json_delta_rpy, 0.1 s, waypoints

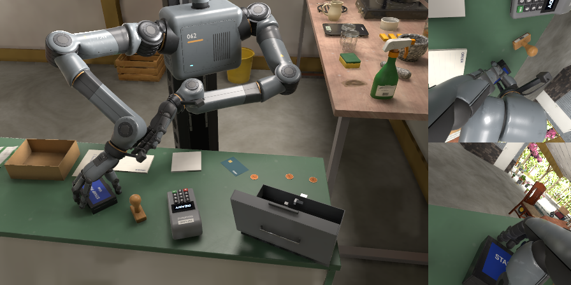R 492 -504 22, 3 -15 -99, 20 -97 16, 95, tips 17 -9 123, 29 103 125, 6 102 124, -18 103 121. L 416 -346 187, 29 -87 41, -13 39 91, 28, tips 58 -103 74, 33 -142 96, 6 -153 101, -22 -144 97. Camera 1315 -459 766, -75 29 -60, 38 92 -3

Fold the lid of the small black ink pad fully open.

{"right": {"position": {"x": 0.4, "y": -0.7, "z": -0.7}, "rotation": {"roll": -0.3, "pitch": 0.1, "yaw": 0.3}, "grip": 1.00, "thumb": {"thumb_x": -1.0, "thumb_y": 1.0, "thumb_z": 0.0}, "index": {"index_x": 0.0, "index_y": 0.7, "index_z": -0.2}, "middle": {"middle_x": 0.0, "middle_y": -0.1, "middle_z": 0.0}, "ring": {"ring_x": -0.4, "ring_y": 0.3, "ring_z": 0.6}}, "left": {"position": {"x": 0.2, "y": -0.4, "z": 0.4}, "thumb": {"thumb_x": 0.4, "thumb_y": -0.1, "thumb_z": 0.6}, "index": {"index_x": 0.0, "index_y": 0.2, "index_z": -0.5}, "middle": {"middle_x": 0.0, "middle_y": 0.5, "middle_z": 0.4}, "ring": {"ring_x": -0.2, "ring_y": -0.1, "ring_z": -0.2}}}
